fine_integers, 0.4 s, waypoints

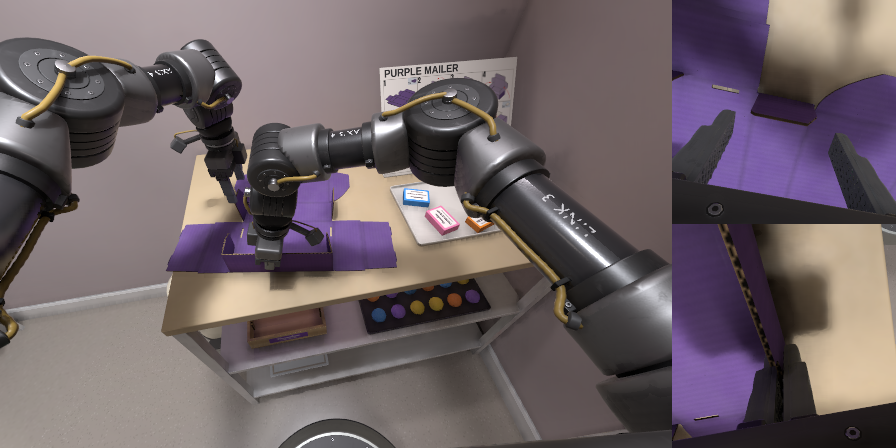R 490 116 879, 2 20 -98, -100 5 -1, 3. L 681 207 939, 0 -1 -100, 100 -5 0, 77. Base. Head -4 49. Camera 126 -6 1409, 66 -4 -75, -7 -100 0
48954,11649,87910,-20576,21564,2016,251,68114,20678,93912,22786,21590,-123,7717,0,0,0,-653,8487

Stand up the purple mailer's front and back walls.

48906,11658,86895,-20663,21608,2197,7,68245,20869,90467,22731,21680,-148,7717,4,0,7,-582,8511
